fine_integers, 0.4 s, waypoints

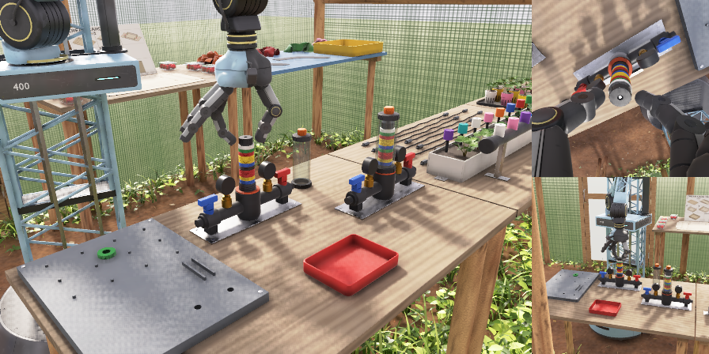R 586 355 180, -1 0 -100, -29 -96 0, 39, tips 0 -32 176, 30 125 157, 0 30 178, -30 125 157. Camera 1447 -19 459, -83 41 -37, 45 89 -2
58564,35516,18037,31079,-4529,-96,3915,0,-3248,17557,3034,12455,15673,0,2998,17806,-3034,12451,15683

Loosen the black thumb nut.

58615,35505,18095,27701,-14791,-79,2888,0,-2644,17557,3034,12392,15733,0,2344,17806,-3034,12413,15754
